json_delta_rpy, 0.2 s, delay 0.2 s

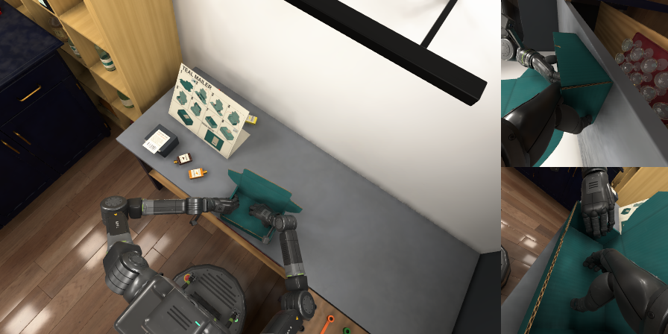R 493 33 17, 1 1 -100, 7 100 1, 75, tips 15 3 124, 20 91 126, 4 94 125, -13 94 122, -27 94 108. L 479 192 31, 73 12 -68, -17 99 0, 8, tips 16 -37 124, 21 -58 124, 4 -61 124, -12 -59 122, -27 -60 109. Base. Camera 147 -43 1374, 36 18 -91, 61 -79 8

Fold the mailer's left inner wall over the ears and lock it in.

{"right": {"grip": 0.81}, "left": {"grip": 0.13, "index": {"index_x": 0.0, "index_y": -1.0, "index_z": -0.1}, "middle": {"middle_x": 0.0, "middle_y": -1.2, "middle_z": 0.0}, "ring": {"ring_x": 0.0, "ring_y": -1.2, "ring_z": -0.2}, "little": {"little_x": -0.2, "little_y": -1.7, "little_z": 0.0}}}
